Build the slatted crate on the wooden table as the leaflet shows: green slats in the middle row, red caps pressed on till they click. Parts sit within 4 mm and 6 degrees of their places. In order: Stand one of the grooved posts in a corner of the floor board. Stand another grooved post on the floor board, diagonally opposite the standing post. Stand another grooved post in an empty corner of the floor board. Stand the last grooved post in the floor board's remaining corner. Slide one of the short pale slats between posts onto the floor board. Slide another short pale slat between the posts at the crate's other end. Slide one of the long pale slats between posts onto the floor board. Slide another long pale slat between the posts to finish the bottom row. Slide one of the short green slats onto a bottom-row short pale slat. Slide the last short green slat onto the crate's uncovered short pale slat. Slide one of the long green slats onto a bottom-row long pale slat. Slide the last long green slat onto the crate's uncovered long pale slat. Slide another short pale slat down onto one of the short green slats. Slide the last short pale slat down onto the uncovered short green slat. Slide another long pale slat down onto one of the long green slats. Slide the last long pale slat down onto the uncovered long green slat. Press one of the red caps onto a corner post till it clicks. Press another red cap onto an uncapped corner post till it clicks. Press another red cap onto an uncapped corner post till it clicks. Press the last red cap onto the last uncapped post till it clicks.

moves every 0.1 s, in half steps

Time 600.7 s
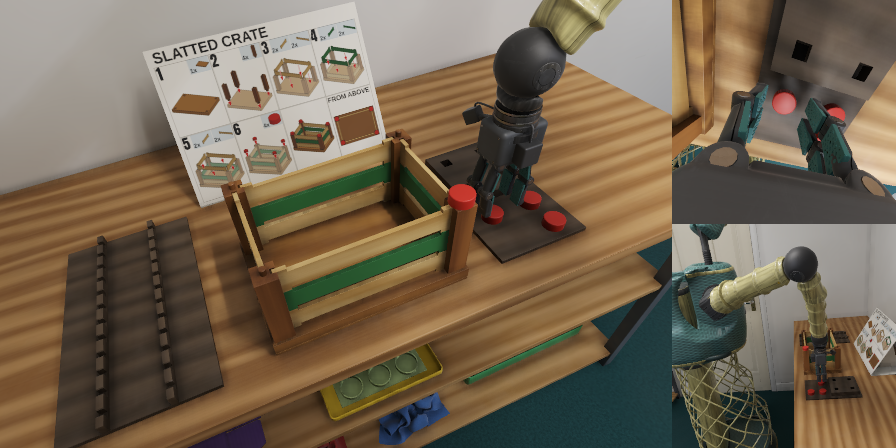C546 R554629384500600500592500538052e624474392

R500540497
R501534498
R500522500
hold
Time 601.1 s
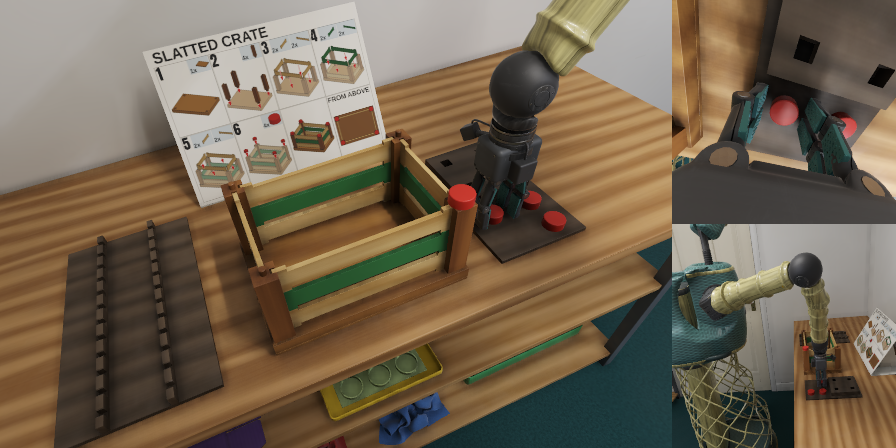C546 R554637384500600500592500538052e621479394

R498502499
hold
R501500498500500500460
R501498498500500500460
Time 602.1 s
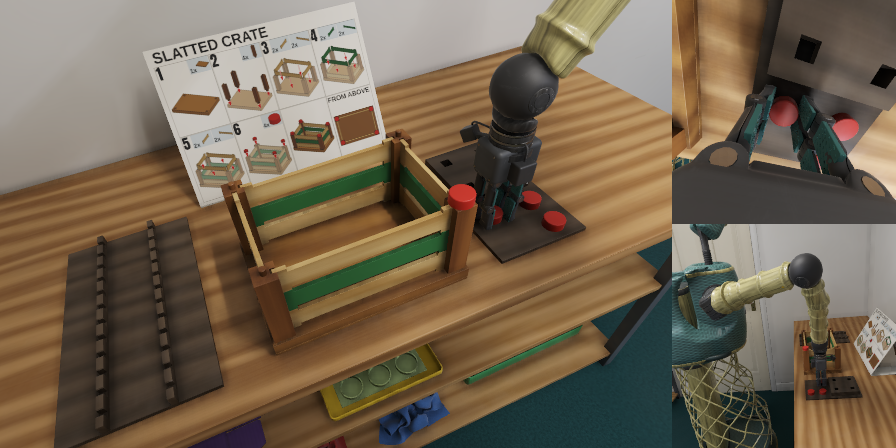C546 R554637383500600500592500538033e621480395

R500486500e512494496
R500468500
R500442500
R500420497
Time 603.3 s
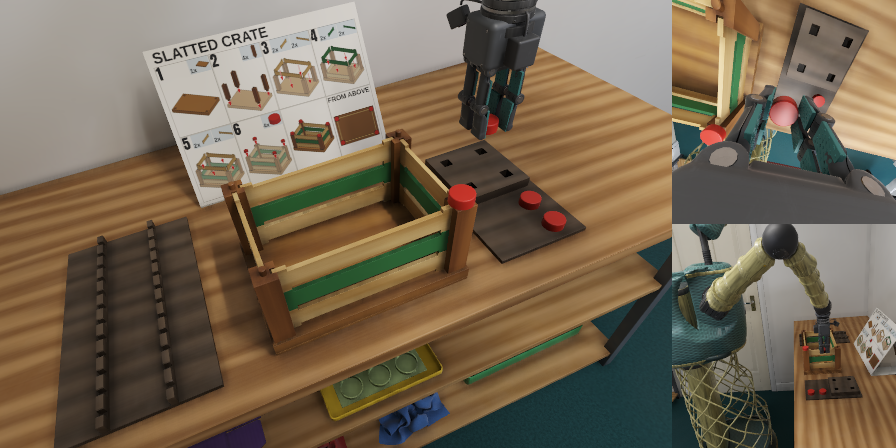C546 R542591387500600500592500538033e631453381

R395504534
R398506533
R412506528
R429504521
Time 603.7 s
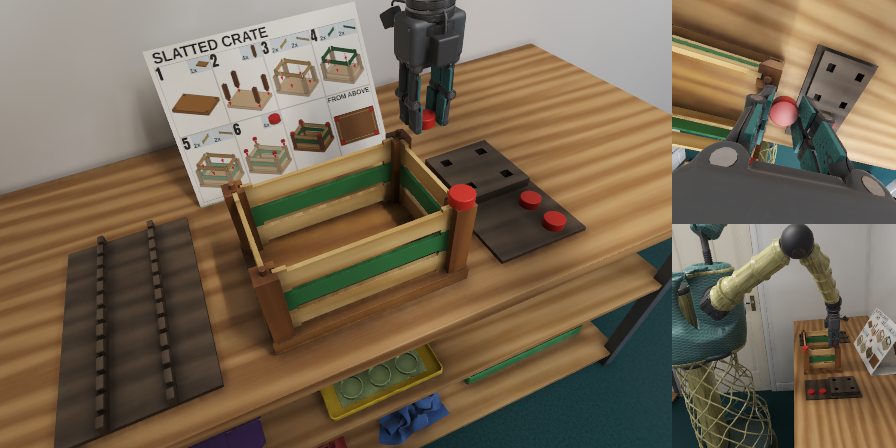C546 R521593394501600500592499538033e611456386

R451504514
R469502510
R485500504e483498500
hold
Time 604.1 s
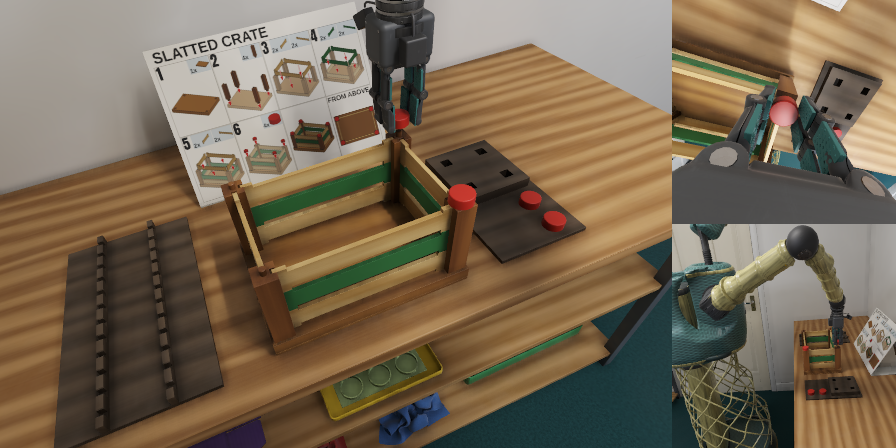C546 R513593397500600500592500538033e604457387

hold
R503500500
hold
hold
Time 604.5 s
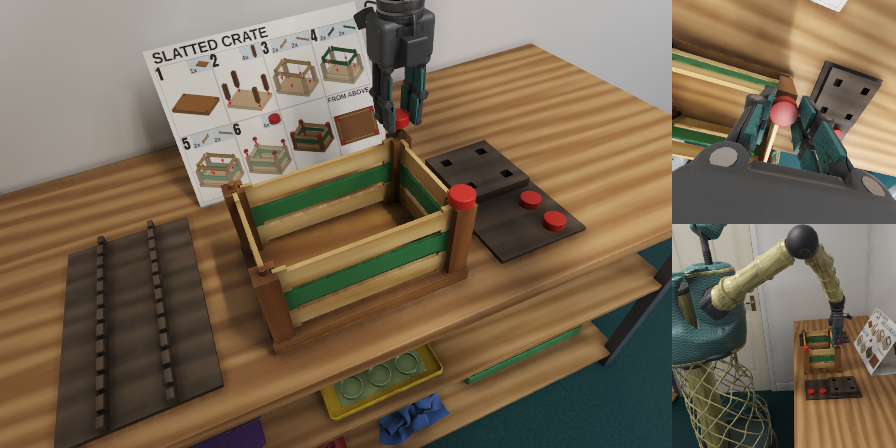C546 R513593397500600500592500538033e605457387

hold
R500510500
R500522500
R500530500
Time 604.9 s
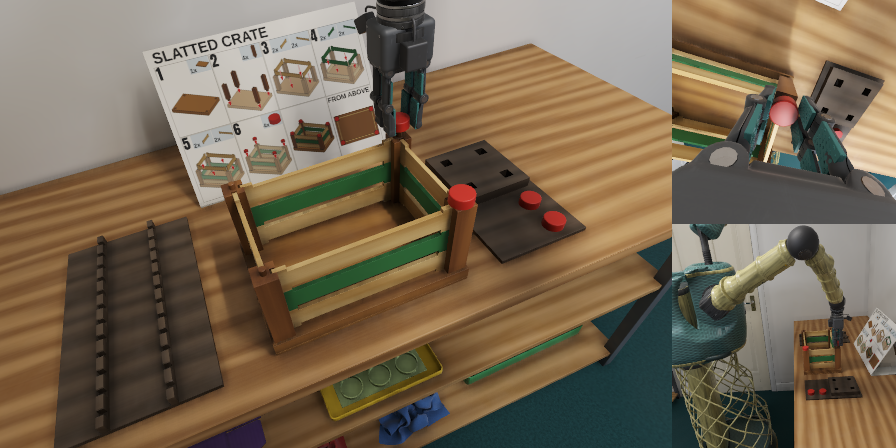C546 R513596397500600500592500538033e604458387

R500532500
R500530500
R500524500
R500524500
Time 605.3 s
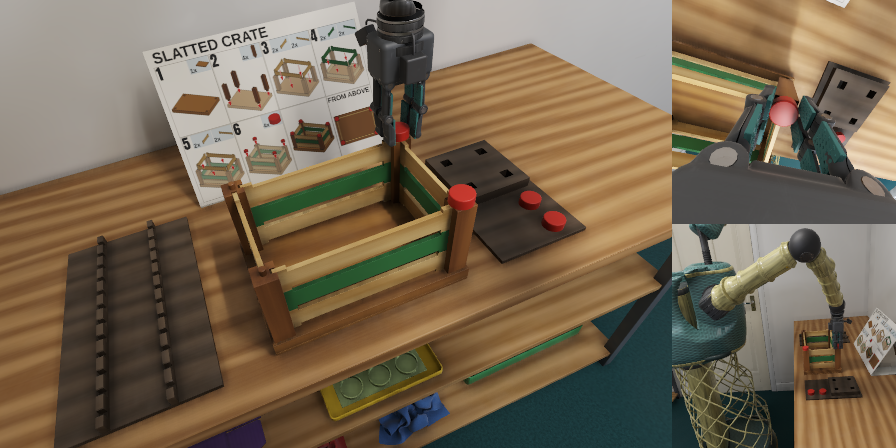C546 R513599397500600501592500538033e602461389

hold
hold
R502516501
R502508501
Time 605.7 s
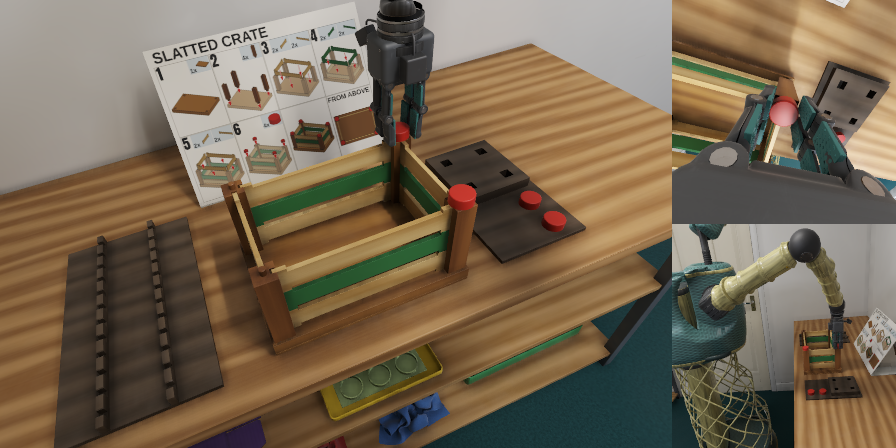C546 R513599397500600501592500538033e602461389

R499502502
R499494502
hold
hold
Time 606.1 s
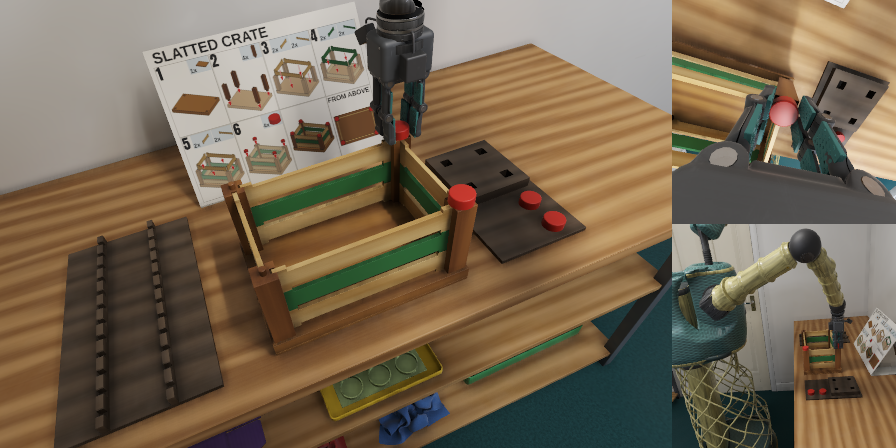C546 R513599397500600500592500538033e603461389

hold
hold
R500502500
R501504498
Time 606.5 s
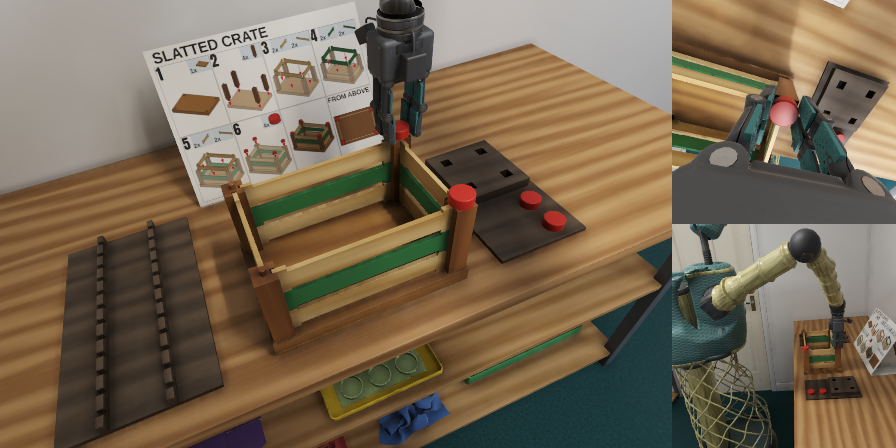C546 R513599397500600500592500538033e603461389

R500504497
hold
hold
R500500500500500500519
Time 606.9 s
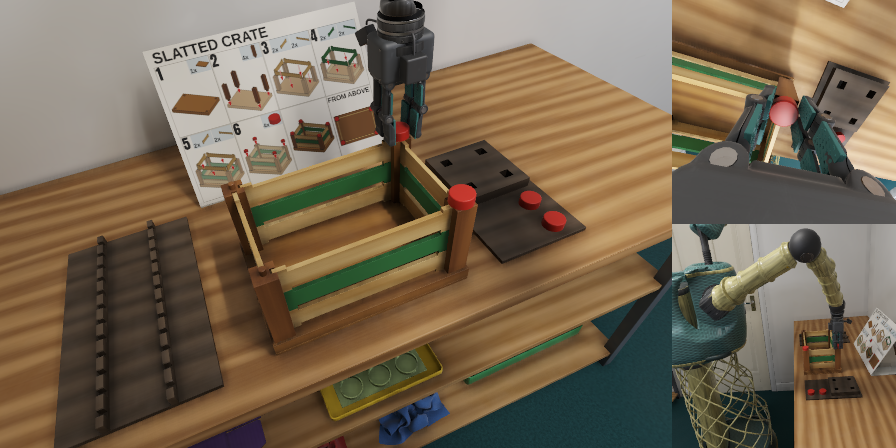C546 R513599397500600501592500538033e602460389

hold
hold
R498500499
hold
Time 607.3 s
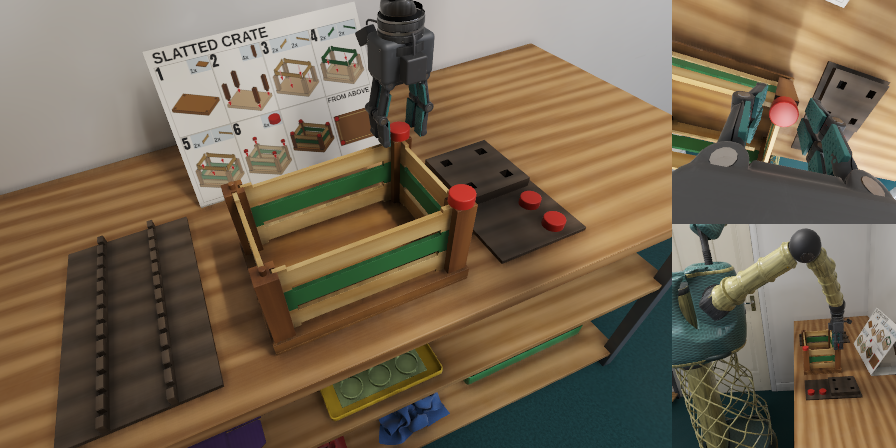C546 R513599397500600501592500538052e602461389

hold
hold
R500486500
R503470500
R522456496e536472484
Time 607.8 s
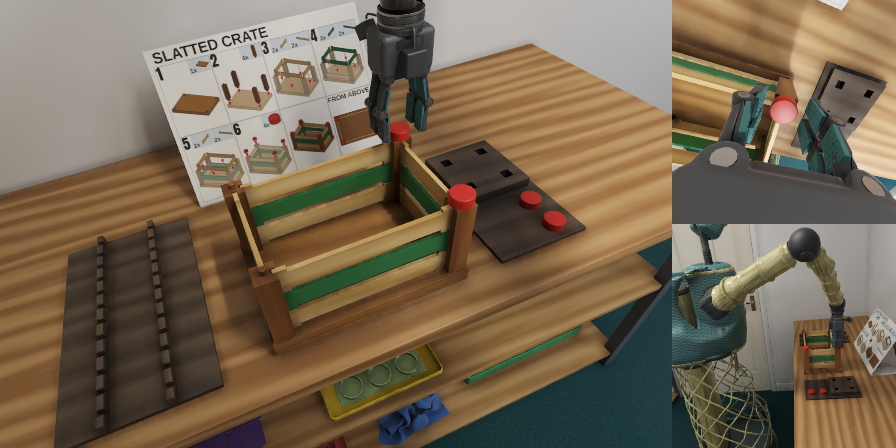C546 R514596397500600501592500538052e604459388

R549450493
R579464489
R600488490
R609504491
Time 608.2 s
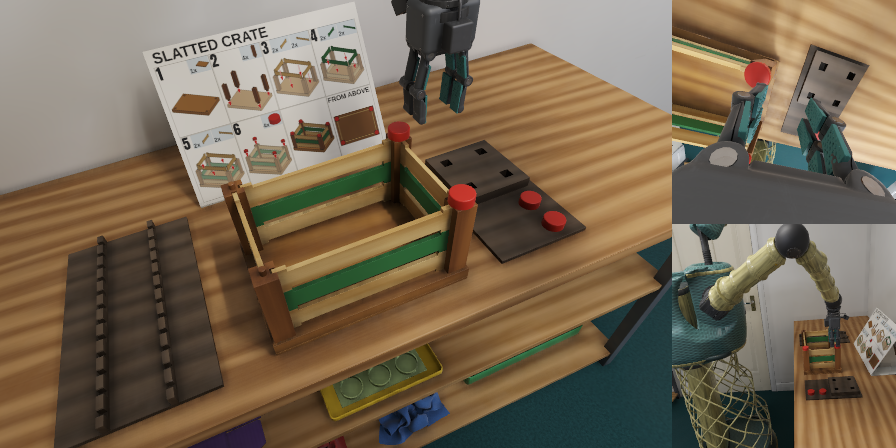C546 R530589395499600501592500538052e622455383

R607512490e598504479
R597534488
R586558490
R573578493
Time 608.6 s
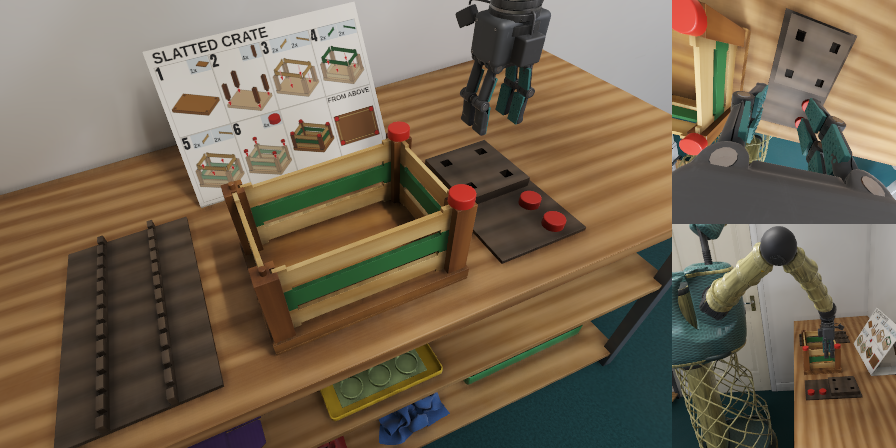C546 R551596393499600501592501538052e641459381

R565588495
R561592494
R557588492
R552576493
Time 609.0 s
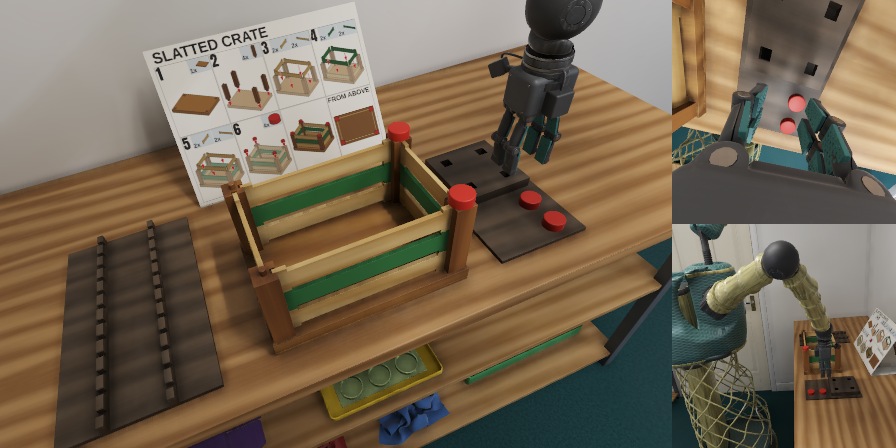C546 R565616392500600500592500538052e645469384

R542562496
R528542498
R515524496
R507510497
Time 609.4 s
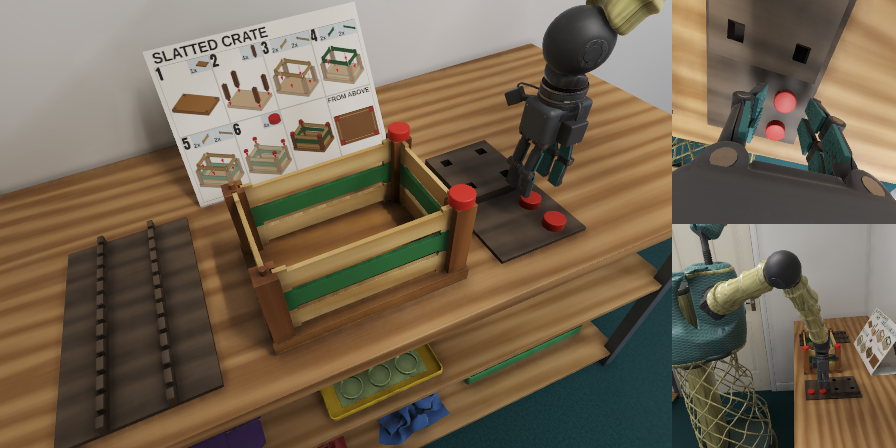C546 R572627391500600500592500538052e647474386

hold
hold
hold
hold
R500508497
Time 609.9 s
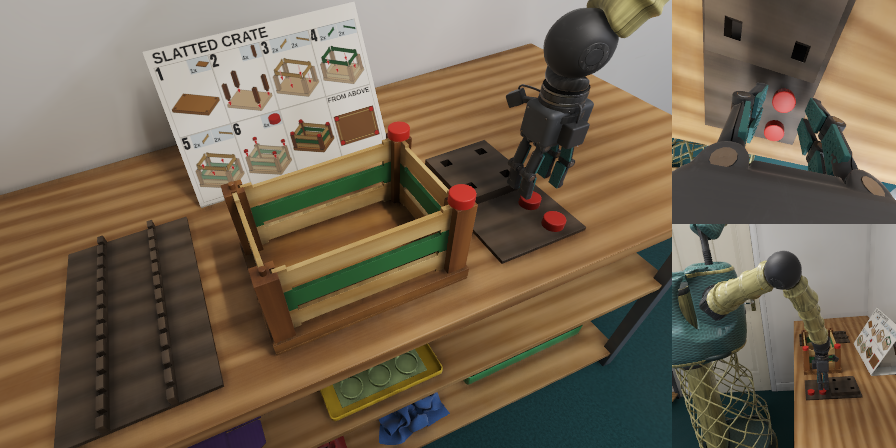C546 R573627391500600500592500538052e647475386

R500520497
R498534499
R500540500
R500534500
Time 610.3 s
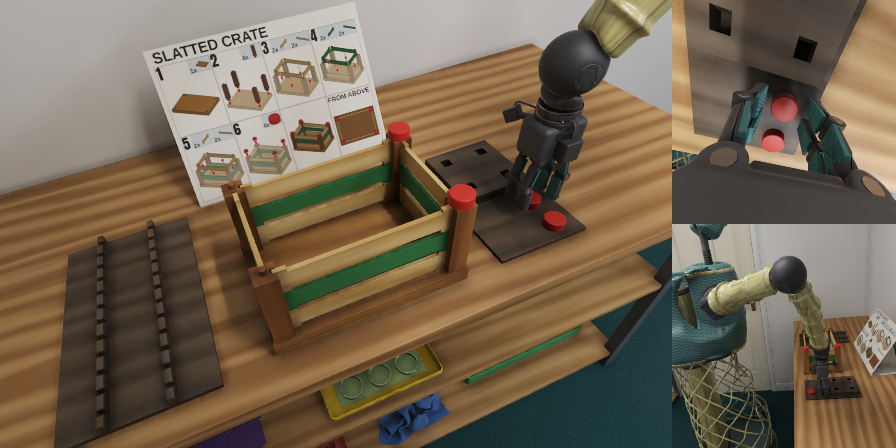C546 R573635391500600500592500538052e643479388

R498520499
R498508499
hold
hold
R500498500500500500460
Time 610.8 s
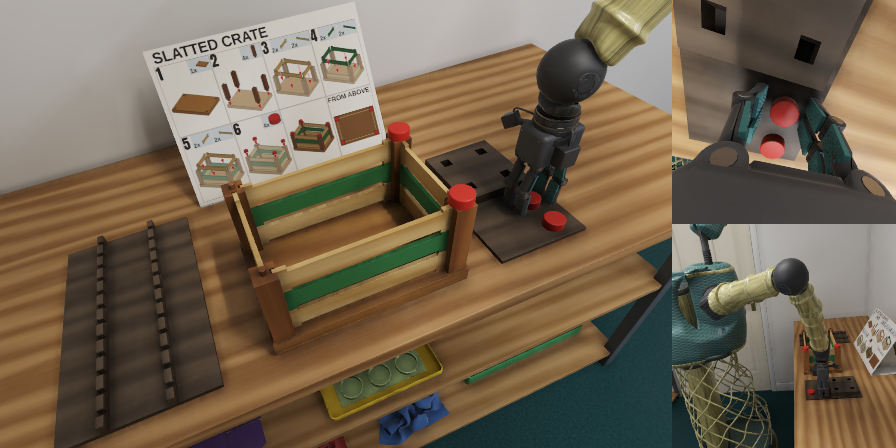C546 R573637391500600500592500538052e642481390

R498500499500500500460
R500500497500500500460
R501498498500500500462
hold
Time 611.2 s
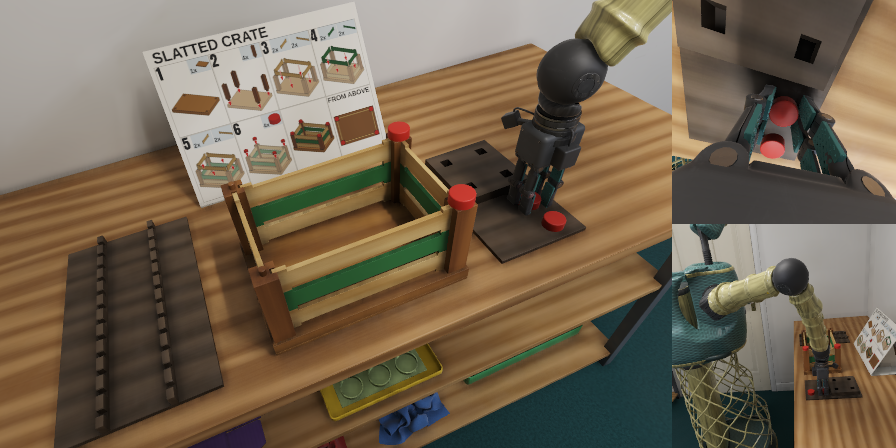C546 R573637391500600500592500538033e642481389

R498500499
hold
hold
hold
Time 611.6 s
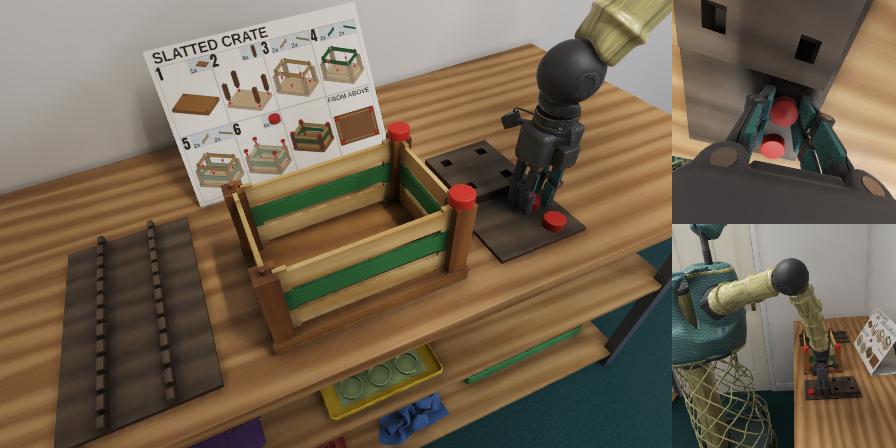C546 R572637391500600500592500538033e642481390

R500486500
R500470500e518484488
R500444497e528468478
R498420499e535452468
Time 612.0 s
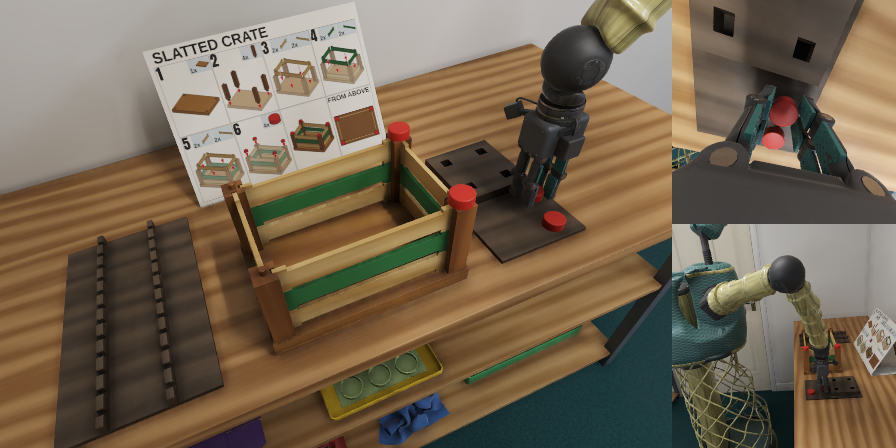C546 R573630391499600500592500538033e646477387

R498404499e540442460
R500396497e540440454
R497394498e541442453
R492396494e534448455
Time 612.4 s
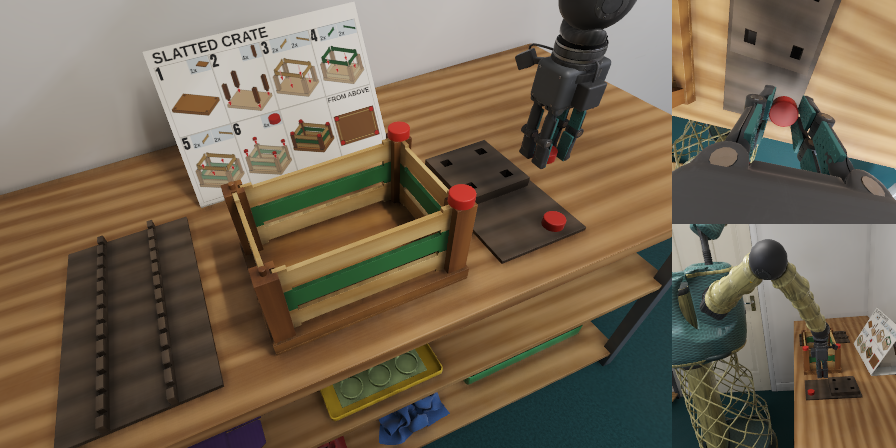C546 R572608391499600501592501538033e656464377

R473404483
R454418472
R430450460
R413482450
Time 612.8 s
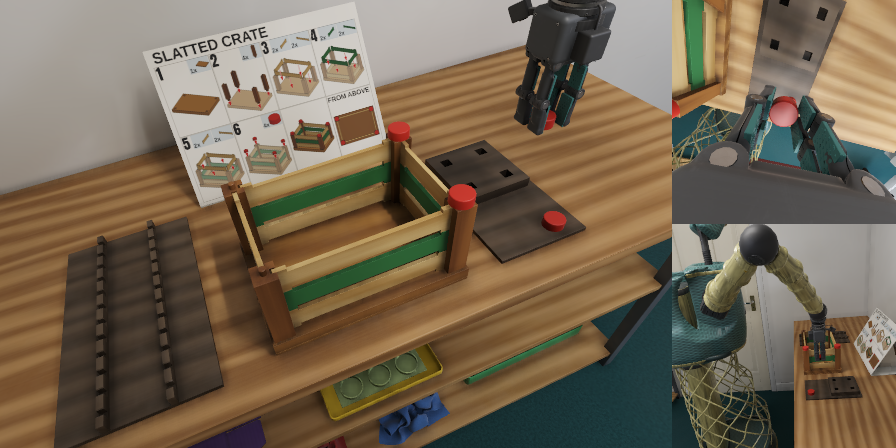C546 R563591385500600501593500538033e652454373

R406498446
R407502444499498502500
R410502444
R407502444
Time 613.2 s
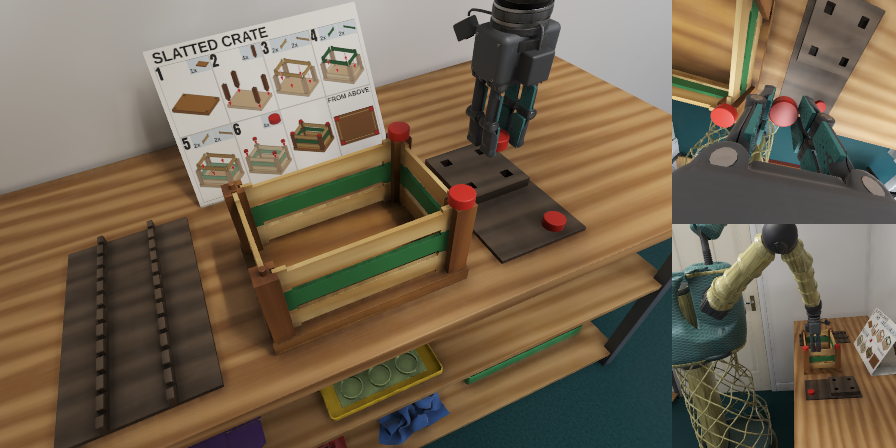C546 R543591373501600501592499539033e628449379

R404502445
R406504446
R406504446e387492501
R406502446e386492495
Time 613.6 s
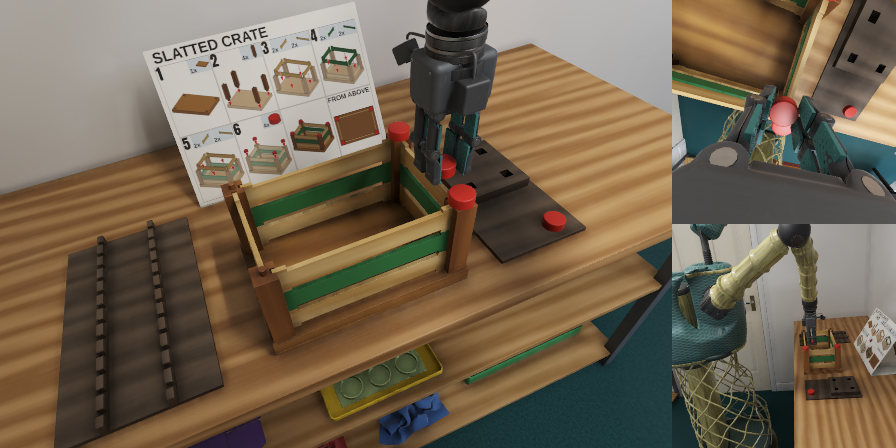C546 R522592361500600501592499539033e602446380

R407502444
R406502446
R406504446
R406502446
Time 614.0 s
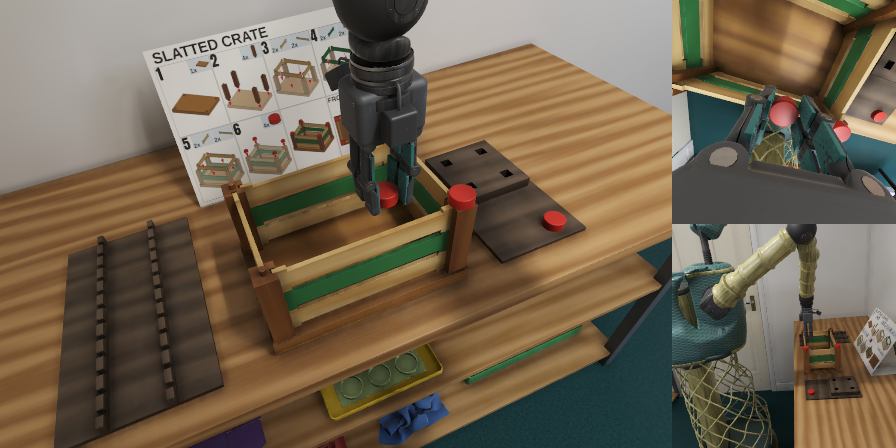C546 R502592349500600501592499539033e578446378

R407502444e403508478
R406502446e405508475
R408504447e411514474
R411502449e416516473
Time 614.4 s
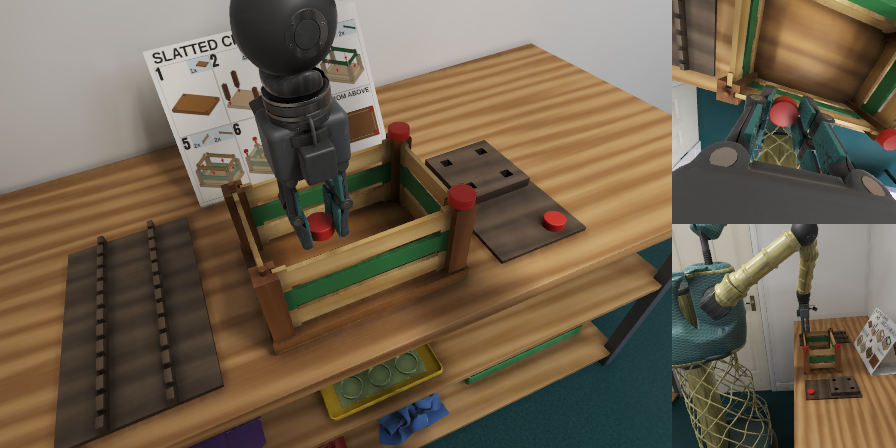C546 R481593337500600501592499539033e557448372

R422502455
R436500462
R457502474
R474500484
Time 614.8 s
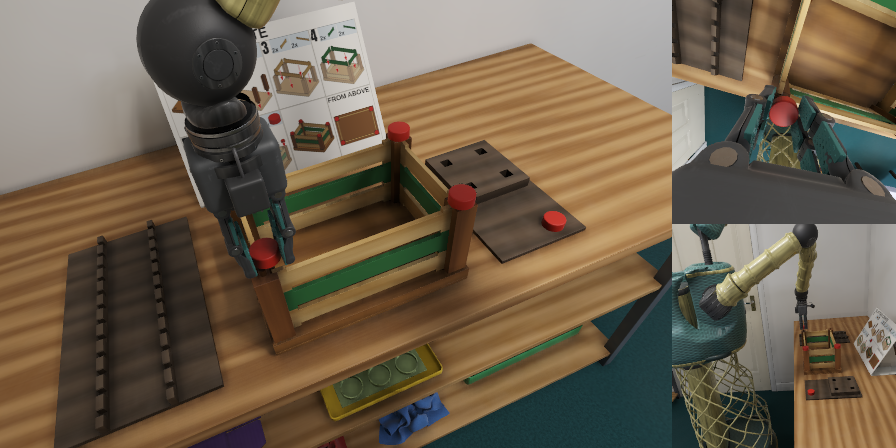C546 R467593329500600501592500539033e544451368

R490500493
hold
hold
hold
hold
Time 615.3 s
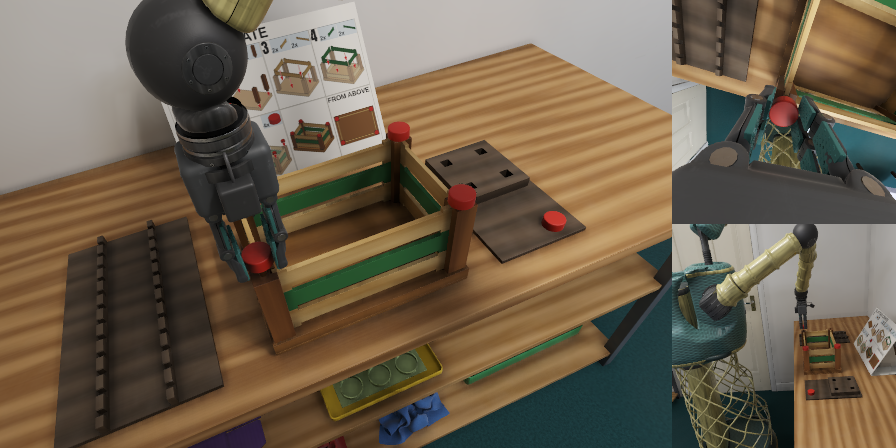C546 R466593328500600500592500539033e543452368

R497510500
R497522500
R500530500
R500532500e481512496
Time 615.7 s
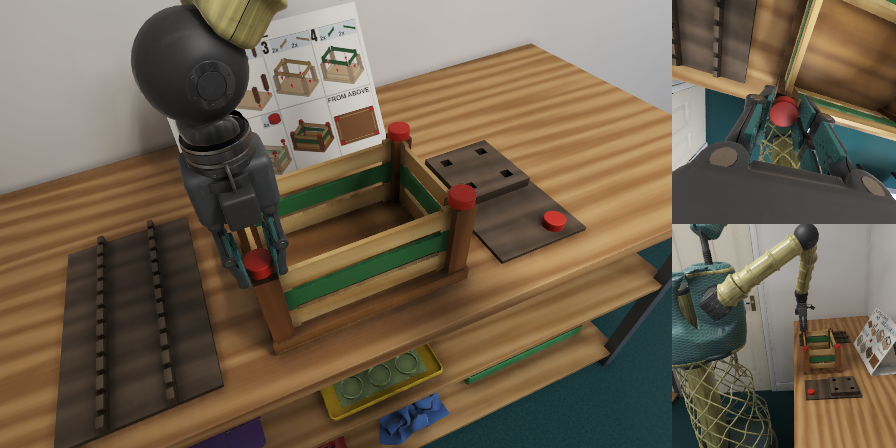C546 R465597328500600500592500539033e541454368

R500530500
R500524500
R500524500
hold
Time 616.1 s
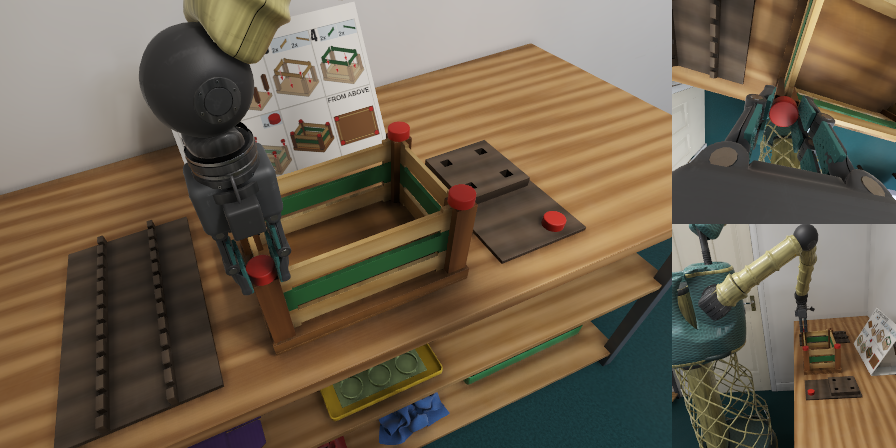C546 R466599328499600501592500539033e539455367

hold
R500516500
R500508500
R499500502
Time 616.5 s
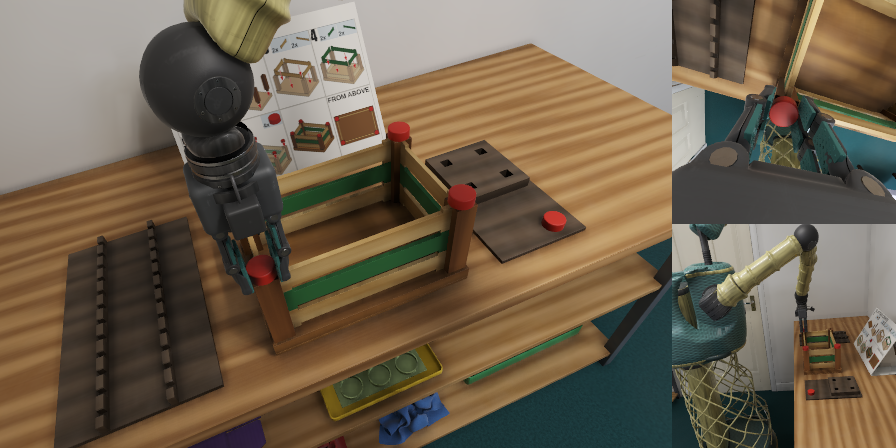C546 R466599328499600501592500539033e540455367

R499494502
hold
hold
hold
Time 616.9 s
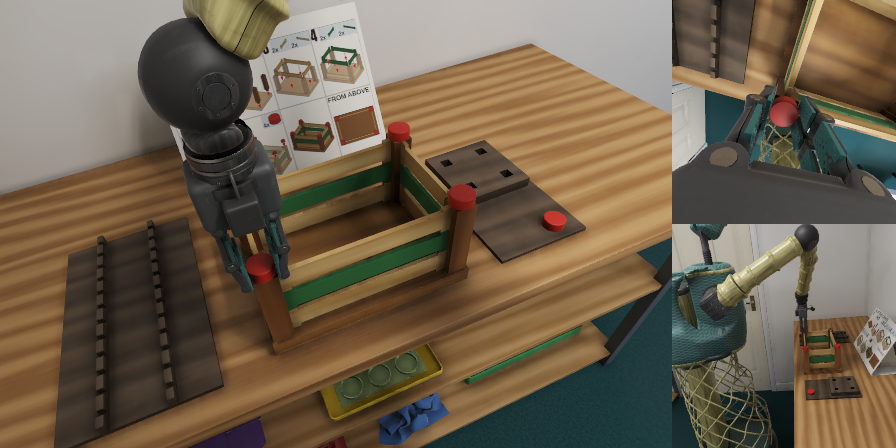C546 R466599328500600500592500539033e540455368

R500498500
hold
hold
R500502497
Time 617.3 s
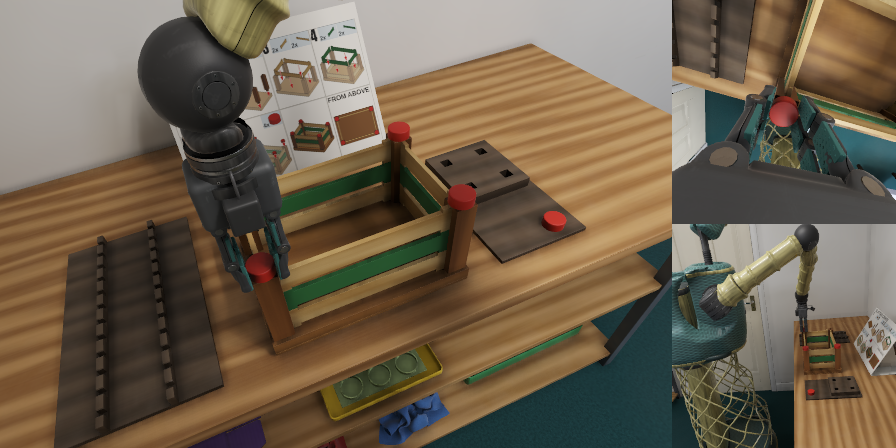C546 R466599328500600500592500539033e540455368

R500506497
hold
hold
hold
R500500500500502500519
